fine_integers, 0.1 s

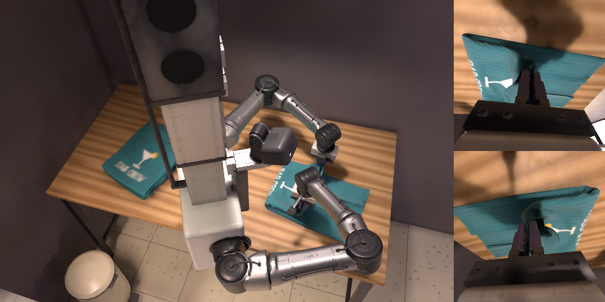R 350 52 118, 0 1 -100, -81 59 0, 6. L 477 227 118, 0 0 -100, 80 -60 0, 6. Base. Camera 19 -656 1450, 5 61 -79, 98 -16 -6
34951,5190,11825,-14172,27970,76,624,47728,22651,11821,28058,14082,-91,556,0,0,0

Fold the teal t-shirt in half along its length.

36888,3771,11325,-14187,27998,-52,402,49657,21220,11321,27982,14196,27,290,6,-2,-1
